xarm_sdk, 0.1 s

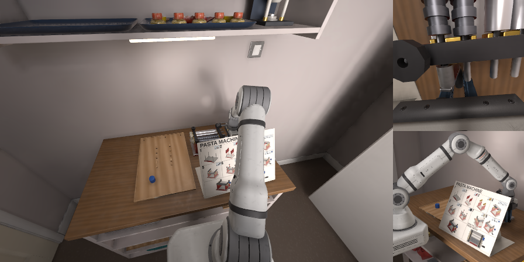R 632 -206 907, 1 2 -100, 100 1 1, 18. Base. Camera 7 135 1608, 73 -14 -67, -18 -98 0
arm.set_servo_cartesian([631.6, -206.4, 906.8, 179.7, -1.2, 90.5])
arm.set_gripper_position(137)
base.move(0.0, 0.0, 0.0)

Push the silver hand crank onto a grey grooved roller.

arm.set_servo_cartesian([621.6, -206.5, 905.5, 179.7, -1.3, 90.5])
arm.set_gripper_position(120)
base.move(0.1, 0.0, 0.0)
